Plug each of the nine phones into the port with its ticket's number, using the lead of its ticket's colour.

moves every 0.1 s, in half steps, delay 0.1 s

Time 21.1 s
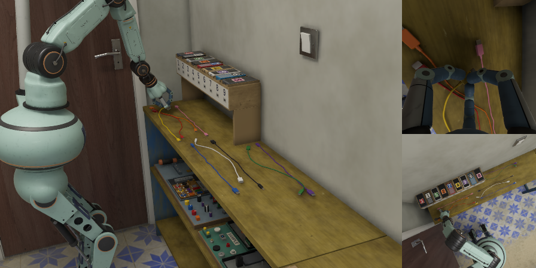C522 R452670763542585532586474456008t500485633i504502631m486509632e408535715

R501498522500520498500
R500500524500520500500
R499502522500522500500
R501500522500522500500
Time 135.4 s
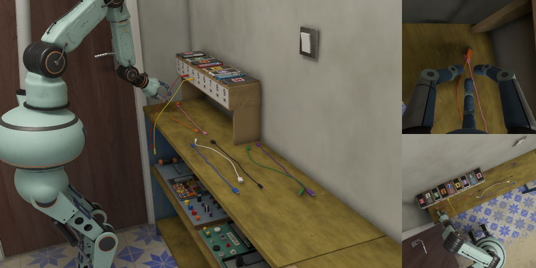C522 R451661767559563551580462454024t500480646i517510646m483510646e407536718

R504502496504496494500
R504500496504498496500
R504500496504498496500
R504504498504498496500
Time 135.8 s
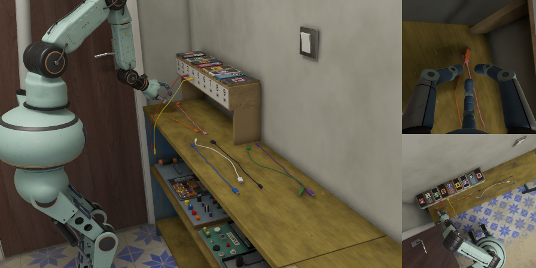C522 R452661766560559554579460454025t500480647i518510646m482510647e409538718

R502506498502498496500
R500506498502498498500
R500506500
R500508500
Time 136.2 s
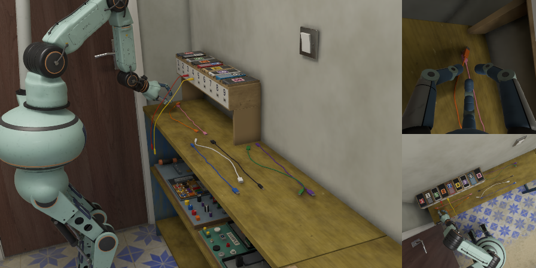C522 R452662766561556556579459455025t500480647i518510646m482510647e410540718

R500508500500500498500
R500508500
R500508500
R500508500
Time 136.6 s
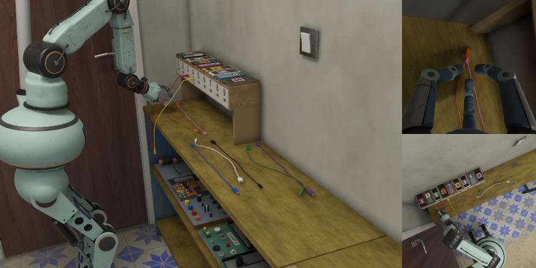C522 R452664766561556556579458455025t500480647i518510646m482510647e410542719

R500506500
R500506502
hold
R500504500
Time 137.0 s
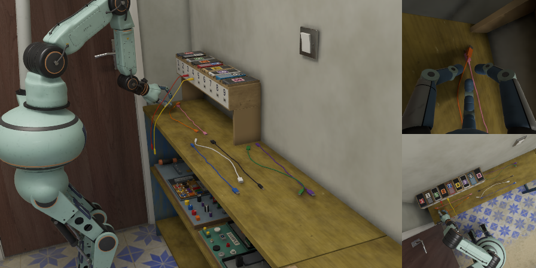C522 R452665766561556556579458455025t500480647i518510646m482510647e411543720

hold
hold
hold
R506502504500494500500
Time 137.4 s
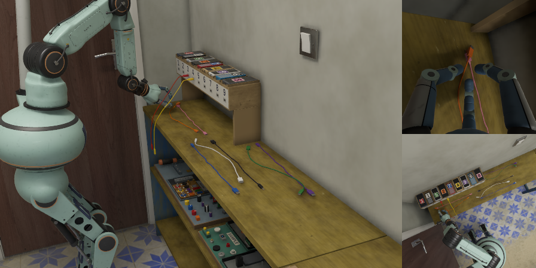C522 R452665766561556556579458455025t500480647i518510646m482510647e411543720

R511506509500486500500
R519508517500476500500
R524510522500470500500
R525512520500470500500
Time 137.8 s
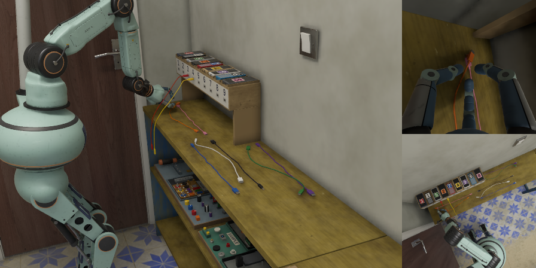C522 R455667770552556565585458468025t500480647i518510646m482510647e416546716

R523512520500472500500
R519512517500480500500
R513512513500488500500
R509510509
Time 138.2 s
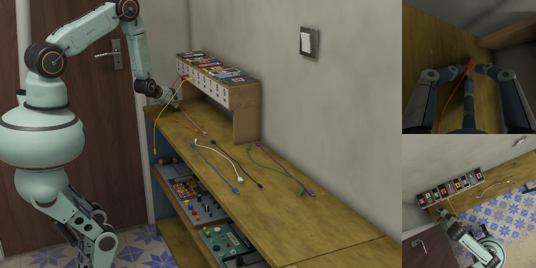C522 R459670774542556572589458481025t500480647i518510646m482510647e421549713

R505508508
hold
hold
hold
